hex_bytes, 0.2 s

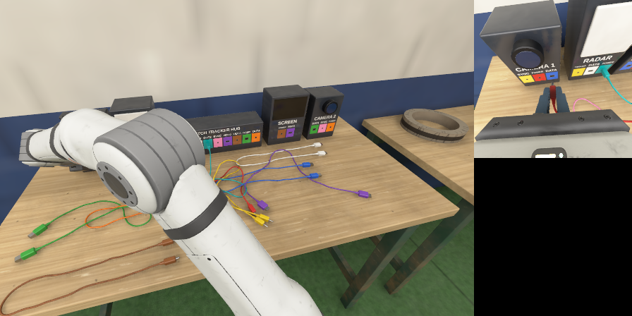R -433 421 547, -13 67 73, 98 -1 18, 12. Base. Head -12 38. Camera 530, 0 61 79, 100 0 0

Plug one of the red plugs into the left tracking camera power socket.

7BB6D994E8758157A2FFE800800800800800
